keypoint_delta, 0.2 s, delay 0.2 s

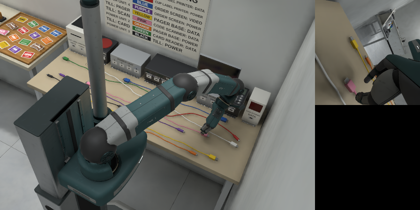R 286 1142 906, -30 94 18, -46 2 -89, 15, tips 15 25 124, 15 68 125, 6 44 74. Base. Camera 2039, 5 74 67, 100 -6 0

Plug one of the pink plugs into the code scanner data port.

R502505501505503501499502494t500499500i500500500m500500499 B500500500
